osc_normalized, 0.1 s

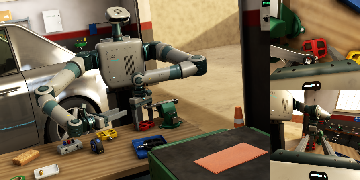R 580 -103 963, -48 88 0, 88 48 0, 56. L 486 25 837, 0 1 -100, 54 -84 -1, 99. Base. Camera 2030 -234 1398, -96 15 -22, 18 97 -13

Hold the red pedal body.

[0.000, 0.000, 0.000, 0.000, 0.000, 0.000, 0.12, -0.042, -0.028, 0.061, 0.000, 0.000, 0.000, -0.40, 0.000, 0.000, 0.000]
